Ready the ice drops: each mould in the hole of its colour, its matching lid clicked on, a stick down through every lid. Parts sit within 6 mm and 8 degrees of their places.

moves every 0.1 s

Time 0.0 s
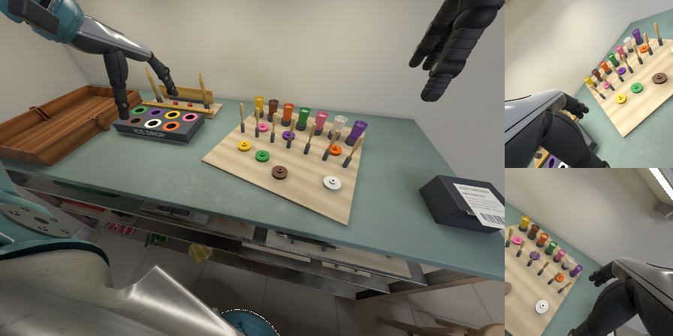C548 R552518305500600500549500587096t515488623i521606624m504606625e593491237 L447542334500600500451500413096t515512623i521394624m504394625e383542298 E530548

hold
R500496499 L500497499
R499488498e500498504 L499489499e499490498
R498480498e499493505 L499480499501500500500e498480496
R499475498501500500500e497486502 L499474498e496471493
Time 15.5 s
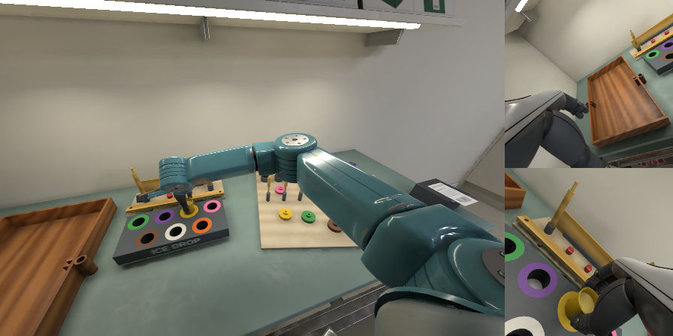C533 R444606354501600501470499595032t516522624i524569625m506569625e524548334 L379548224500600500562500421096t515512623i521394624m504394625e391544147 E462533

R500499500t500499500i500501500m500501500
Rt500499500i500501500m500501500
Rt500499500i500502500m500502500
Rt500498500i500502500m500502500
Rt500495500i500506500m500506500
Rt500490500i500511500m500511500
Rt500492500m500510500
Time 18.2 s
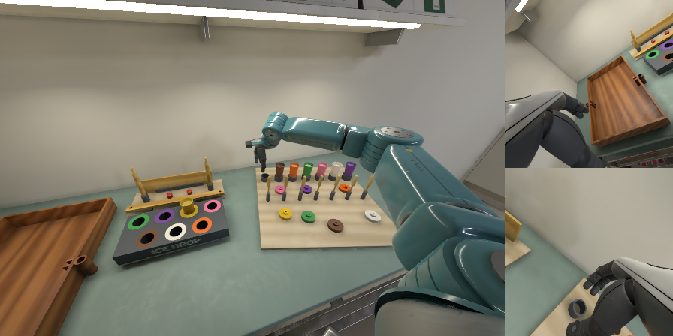C533 R511593400500600500480500598057t515510625i524582625m506583625e576544334 L379548224500600500562500421096t515512623i521394624m504394625e391544147 E462533

R545503530500502500500e513500495
R542505529e509501496
R534509523500501500500
R524509515
R512507507
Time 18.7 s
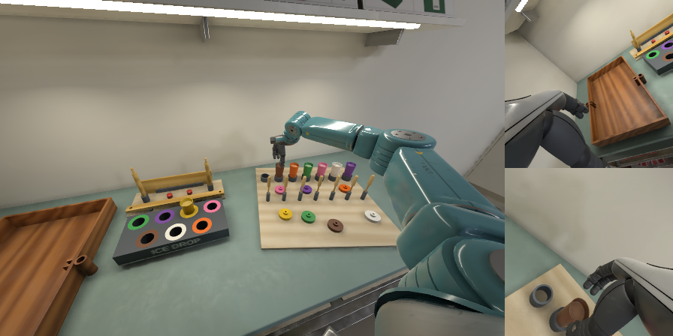C533 R530596413500600499483500598057t515510625i524582625m506583625e580545332 L379548224500600500562500421096t515512623i521394624m504394625e391544147 E462533

hold
R500500501
hold
R500500500t500504500i500497500m501497500
R500506500t500506500i500495500m501495500
R501512501i500495500m500495500
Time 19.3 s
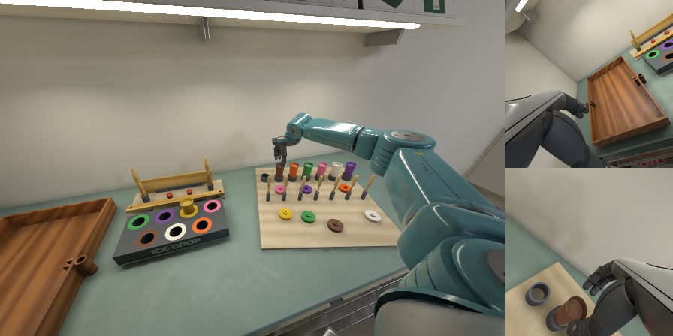C533 R531598414500600500483500598051t516513625i524580625m507580626e580545332 L379548224500600500562500421096t515512623i521394624m504394625e391544147 E462533

R501515501t500504500i500495500m500495500
R500516500t500504500i500495500m500495500
R500514500t499504500i500495500m500495500
R500511500t499504500i500495500m500495500
R500506500t500505500i500495500m500495500
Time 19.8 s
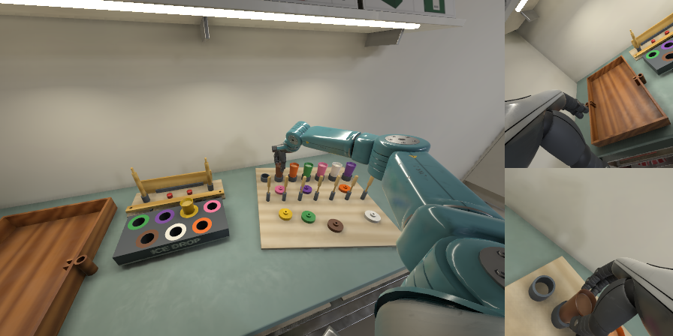C533 R531605414500600500483500598037t515519625i524572625m506572625e580548332 L379548224500600500562500421096t515512623i521394624m504394625e391544147 E462533

Rt500506500i500495500m500495500
Rt500501500i500494500m500494500
Rt500505499i499498499m500498499
Rt501511498i499497499m500497499
Rt501517496i499496498m500496497
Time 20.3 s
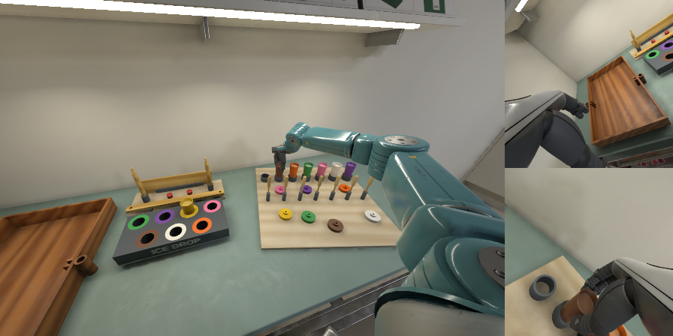C533 R531606414500600500483500598033t515521625i524569625m507569626e580548332 L379548224500600500562500421096t515512623i521394624m504394625e391544147 E462533

Ri499494499m500494498
Rt501515497i499492499m499492498
R500498500i499492498
R500489500
R499478500i499492498
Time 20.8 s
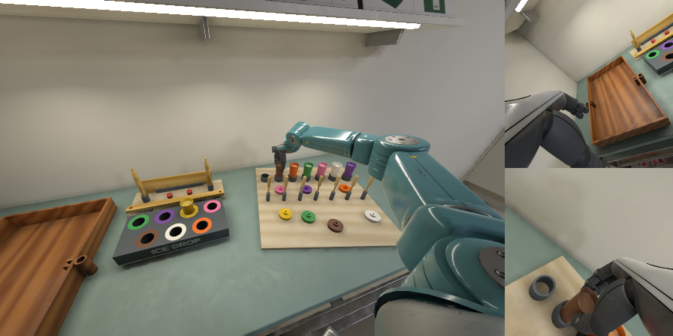C533 R532605414500600500483500598031t515522625i524568625m506569626e580547332 L379548224500600500562500421096t515512623i521394624m504394625e391544147 E462533

R497470498
R493467494
R482466486
R470469477500499499500
R462475471
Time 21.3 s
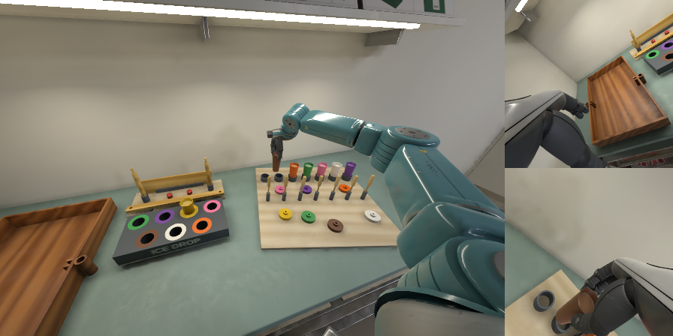C533 R524588408500600500482500598031t515522625i524568625m506569626e580543332 L379548224500600500562500421096t515512623i521394624m504394625e391544147 E462533

R460482469500499500500
R459488468e489492504
R458491467499498500500e485490505
R457493467499498500500
R457495467499498500500
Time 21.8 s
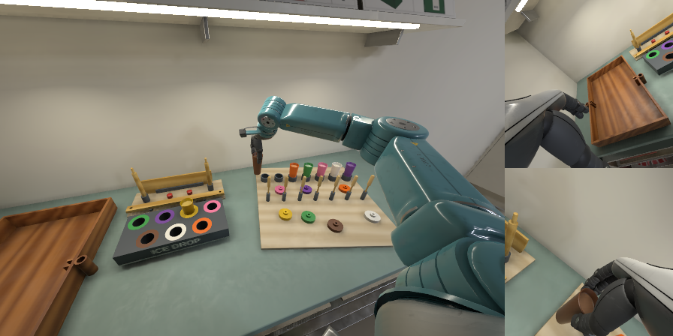C533 R502581391500600500480500598031t515522625i524568625m506569626e573539334 L379548224500600500562500421096t515512623i521394624m504394625e391544147 E462533

R457497467500498500500
R457498467500498500500
R457499466500498500500
R457500466499498500500
R457501467499498500500
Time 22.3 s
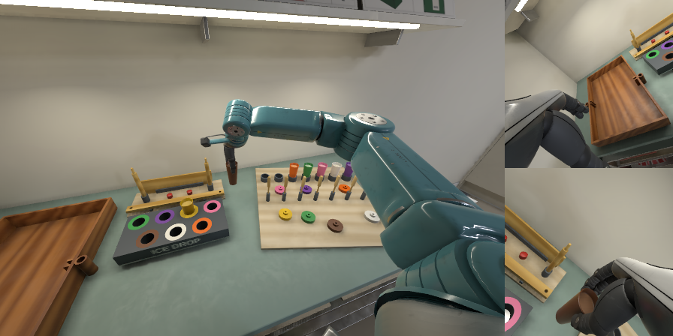C533 R479580373500600500476500597031t515522625i524568625m506569626e558537338 L379548224500600500562500421096t515512623i521394624m504394625e391544147 E462533

R457501467500498500500
R458501467500498500500
R458502467500498501500e461495498
R457503467500498501500
R457503467500498500500
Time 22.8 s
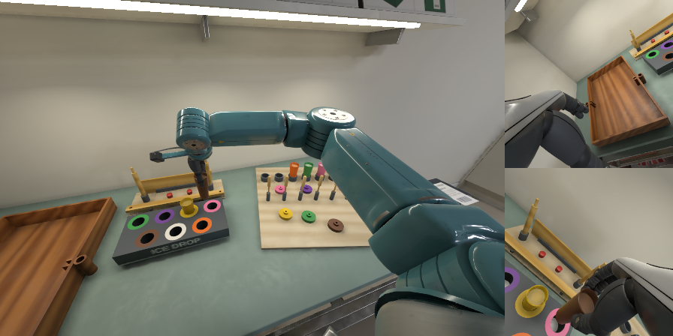C533 R457580355500600500473500596031t515522625i524568625m506569626e537535337 L379547223500600500562500421096t515512623i521394624m504394625e391543147 E462533

R457503466
R458505466500499500500
R458507467500498500500
R458508467
R459511468500499501500t500515496m500493497
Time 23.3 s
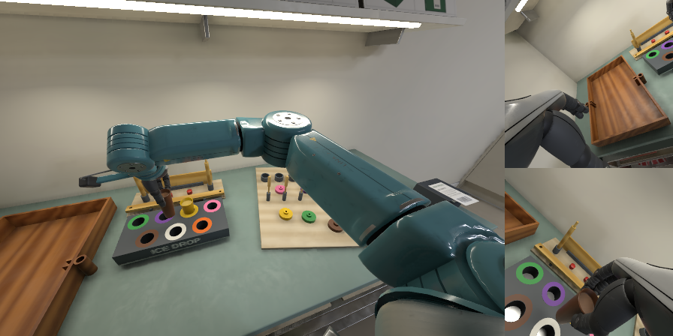C533 R437583339501600500471500596031t515522625i524568625m506569626e514535329 L379547223500600500562500421096t515512623i521394624m504394625e391543147 E462533

R462514470500499501500
R471518477
R481520485
R491513494
hold
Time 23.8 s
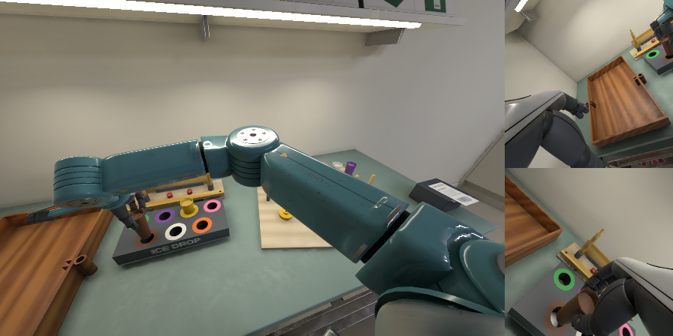C533 R421592327500600500470500595031t514522624i524568625m506569625e500540320 L379547223500600500562500421096t515512623i521394624m504394625e392543147 E462533

R500500500
hold
hold
R500504500501500501500
R500508499502500502500
R500513499
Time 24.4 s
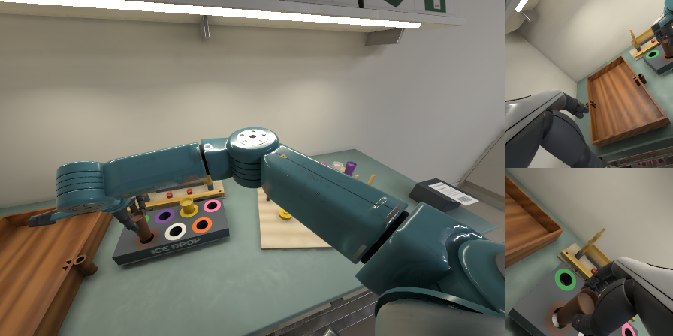C533 R421594327498600501470498595031t514522624i524568625m506569625e500541321 L379547223500600500562500421096t515512623i521394624m504394625e391543147 E462533

R500517500
R500519500
R500518500
R500516500
R501514500
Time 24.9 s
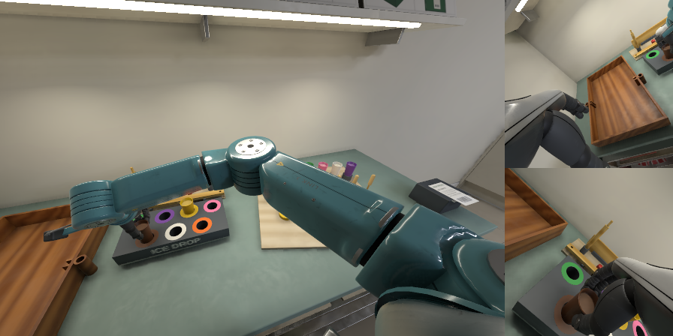C533 R421603327498600502470498595031t514522624i524568625m506569625e500546321 L379547223500600500562500421096t515512623i521394624m504394625e391543147 E462533

R500509500
R500505500
R500503500
hold
hold
R500500500t501507499i500496499m500496499
